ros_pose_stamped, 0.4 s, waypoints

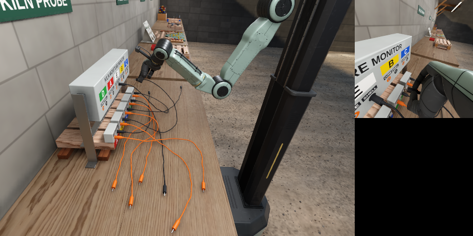R 673 -43 226, 46 5 -89, 6 -100 -2, 0, tips 22 41 128, 25 67 131, 8 54 76, -14 51 67. Base. Camera 491 939 622, -3 -85 -53, -100 0 6
pose: {position: {x: 0.6726, y: -0.0428, z: 0.2262}, orientation: {x: -0.971, y: -0.028, z: -0.235, w: 0.019}}
gripper: {position: 0.0000}
thumb: {thumb_x: 0.0222, thumb_y: 0.0413, thumb_z: 0.1284}
index: {index_x: 0.0245, index_y: 0.0672, index_z: 0.1306}
middle: {middle_x: 0.0083, middle_y: 0.0537, middle_z: 0.0758}
ring: {ring_x: -0.0135, ring_y: 0.0514, ring_z: 0.0672}
base: {forward: 0.0000, left: 0.0000, turn_left: 0.000}

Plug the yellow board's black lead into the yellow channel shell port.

pose: {position: {x: 0.7167, y: -0.0907, z: 0.2202}, orientation: {x: -0.971, y: 0.023, z: -0.238, w: 0.010}}
gripper: {position: 0.0009}
thumb: {thumb_x: 0.0234, thumb_y: 0.0504, thumb_z: 0.1241}
index: {index_x: 0.0260, index_y: 0.0573, index_z: 0.1253}
middle: {middle_x: 0.0083, middle_y: 0.0535, middle_z: 0.0760}
ring: {ring_x: -0.0135, ring_y: 0.0504, ring_z: 0.0683}
base: {forward: -0.0001, left: 0.0000, turn_left: 0.000}
